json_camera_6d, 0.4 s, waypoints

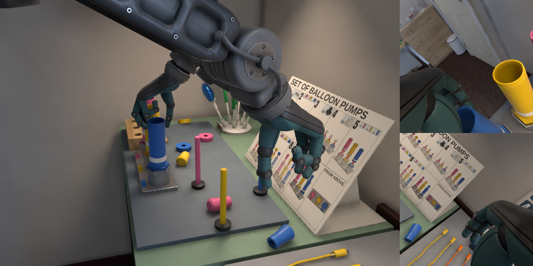R 134 64 544, 2 93 38, 86 -21 47, 59, tips 15 10 124, 24 84 125, 6 84 125, -10 40 66. L -115 -26 908, 1 93 38, 100 -1 1, 37, tips 18 -19 125, 24 -70 125, 6 -71 125, -10 -43 56. Base. Camera 1285, -1 -92 -38
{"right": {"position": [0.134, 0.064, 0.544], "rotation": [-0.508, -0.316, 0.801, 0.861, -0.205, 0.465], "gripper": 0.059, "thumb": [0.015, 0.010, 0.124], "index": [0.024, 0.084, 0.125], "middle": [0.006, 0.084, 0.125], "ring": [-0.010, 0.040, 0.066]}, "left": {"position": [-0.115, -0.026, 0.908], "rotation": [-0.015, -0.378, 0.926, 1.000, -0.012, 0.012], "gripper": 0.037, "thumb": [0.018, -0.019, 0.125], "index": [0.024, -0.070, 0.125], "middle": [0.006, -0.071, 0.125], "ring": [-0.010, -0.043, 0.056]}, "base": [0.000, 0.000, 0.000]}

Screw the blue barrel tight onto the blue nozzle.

{"right": {"position": [0.134, 0.064, 0.544], "rotation": [-0.508, -0.316, 0.801, 0.861, -0.205, 0.465], "gripper": 0.059, "thumb": [0.015, 0.009, 0.124], "index": [0.023, 0.084, 0.125], "middle": [0.006, 0.084, 0.125], "ring": [-0.010, 0.040, 0.066]}, "left": {"position": [-0.115, -0.025, 0.907], "rotation": [-0.010, -0.378, 0.926, 1.000, -0.013, 0.006], "gripper": 0.044, "thumb": [0.018, -0.014, 0.125], "index": [0.024, -0.074, 0.125], "middle": [0.006, -0.075, 0.125], "ring": [-0.010, -0.043, 0.056]}, "base": [0.000, 0.000, 0.000]}
